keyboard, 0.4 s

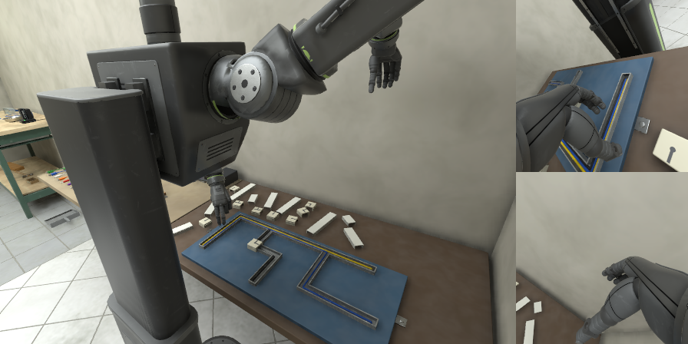R 313 102 737, 0 100 0, 60 0 80, 81, tips 13 -10 103, 18 89 104, 3 90 105, -11 90 102, -24 88 86. L -166 532 792, 1 100 2, -31 -1 95, 57, tips 13 -4 104, 20 -74 105, 5 -74 105, -8 -34 55, -18 -33 50. Base. Camera 580, -2 42 91, 100 5 0

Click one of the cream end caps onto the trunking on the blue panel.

R> a1 L> a47 f14 w29 k1 q19
